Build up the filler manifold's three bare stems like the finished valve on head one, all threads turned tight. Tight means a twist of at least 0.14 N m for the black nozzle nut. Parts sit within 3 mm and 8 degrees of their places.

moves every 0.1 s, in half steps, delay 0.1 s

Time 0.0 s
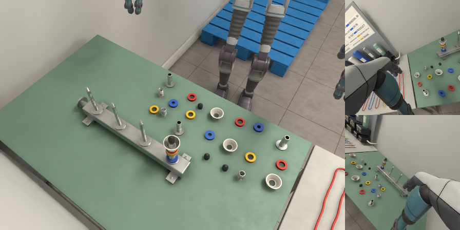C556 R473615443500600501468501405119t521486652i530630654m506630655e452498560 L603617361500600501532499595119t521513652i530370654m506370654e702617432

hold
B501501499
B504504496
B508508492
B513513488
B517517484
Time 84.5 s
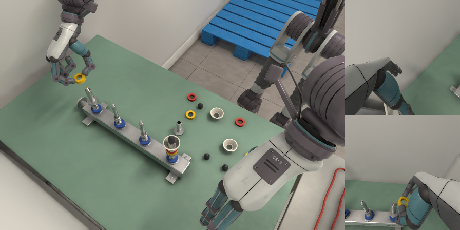C556 R423649383528591468425500434015t524533633i526581636m509556578e469570520 L528617284500600501575499566119t521513652i530370654m506370654e648618295

R510504488
R521506477
R527508472
R522510475
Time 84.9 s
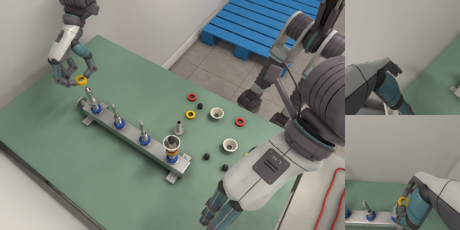C556 R425650381528591468425500434015t524533633i526581636m509556578e469571519 L528617284500600501575499566119t521513652i530370654m506370654e648618295

R513516485
R504522495
R499522502
R499522502
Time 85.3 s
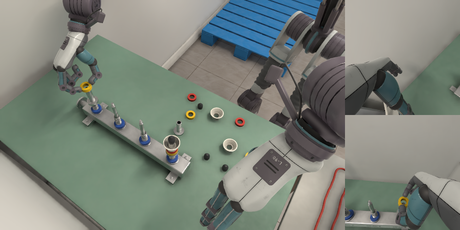C556 R428652377528591469425500434015t524533633i526581636m509556578e468572517 L528617284500600501575499566119t521513652i530370654m506370654e648618295

R500526500
R501532498e498506491
R500542500e498508487
R500550500
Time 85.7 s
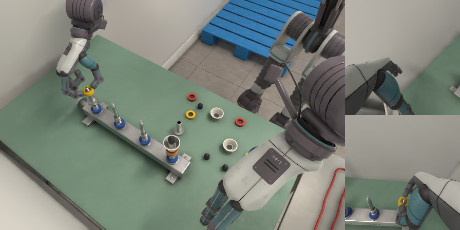C556 R428658378528591468425500434015t524533633i526581636m509556578e468574515 L528617284500600501575499566119t521513652i530370654m506370654e648618295

R500546500
R500534500t500504498i501494497
R498516499t500501499i500498499
R500510500t500499500i500501500
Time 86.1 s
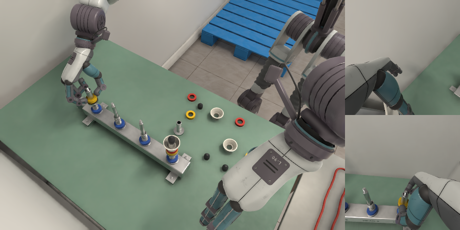C556 R428668378528591468425500434015t524533634i526581636m509556578e468577513 L528618284500600501575499566119t521513652i530370654m506370654e648617295

hold
Rt500499500i500501500
Rt500498500i500501500
Rt500496501i500503500
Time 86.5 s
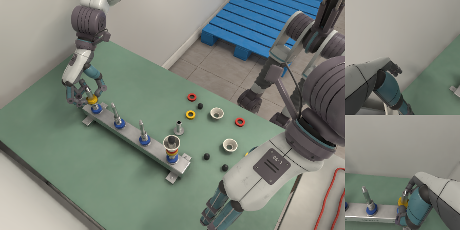C556 R428669378528591468425500434017t525532633i526583636m509556578e468578513 L528617284500600501575499566119t521513652i530370654m506370654e648617296

Rt500492501i499508499m500499504
Rt500492501i499509500m500500507
Rt500496499i499506500m500501508
R496488505t500500499m500500508
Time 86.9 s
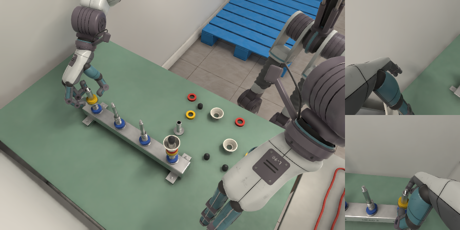C556 R428669378528591468425500434028t525524634i525590635m509555582e468578513 L528617284500600501575499566119t521513652i530370654m506370654e648617295

R490474514m500499506
R488454526m500499505
R489442536
R498442541m500500502e512470545
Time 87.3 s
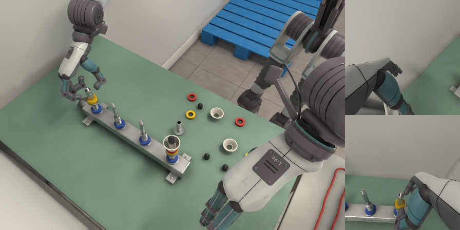C556 R426662381527591468425500434029t524524633i524592635m509554591e469576516 L528618284500600501575499566119t521513652i530370654m506370654e648617295

R513454539
R533472537
R549486533
R564502531
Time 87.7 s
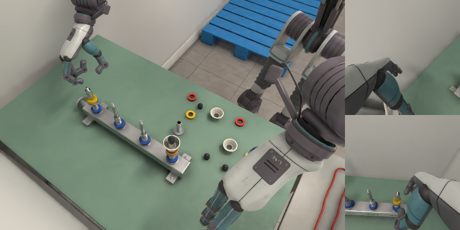C556 R431654390527591468425500434029t524524633i524592635m509554593e472571526 L528618284500600501575499566119t521513652i530370654m506370654e648617295

R577518529
R591532524
R596540520e516510530
R597548518e514514525
